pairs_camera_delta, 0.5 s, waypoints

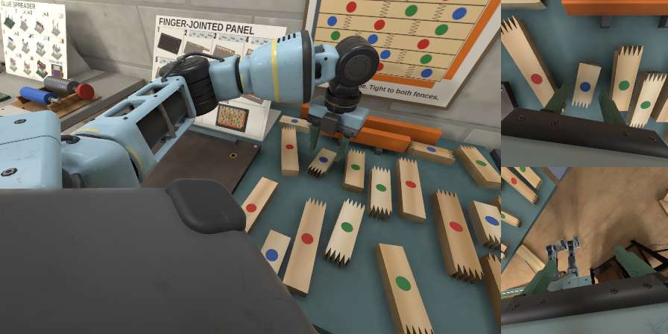R 308 233 -119, 0 72 69, 54 58 -61, 110. L 185 -41 536, 0 72 69, 81 41 -43, 55. Base. Head 57 44. Camera 1244, 0 -72 -69

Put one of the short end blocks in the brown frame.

R: position x=+0 y=+0 z=+0 | L: position x=+1 y=+25 z=+23 rotation rx=+0.0 ry=-0.3 rz=-0.4 | base forward=+0 left=+0 turn_left=+0.0
